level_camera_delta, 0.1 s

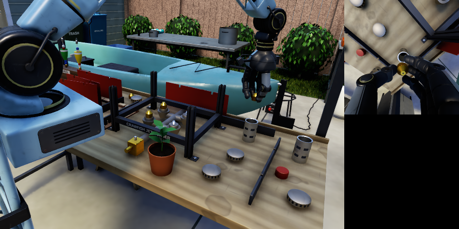R 345 330 917, 1 100 0, -15 0 99, 23, tips 0 -22 175, 30 14 176, 0 25 179, -30 13 176. Base. Camera 544, 1 42 91, 100 -3 0

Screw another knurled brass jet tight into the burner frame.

R451480521500449501485t500509497m500484495r500499500 B500500500
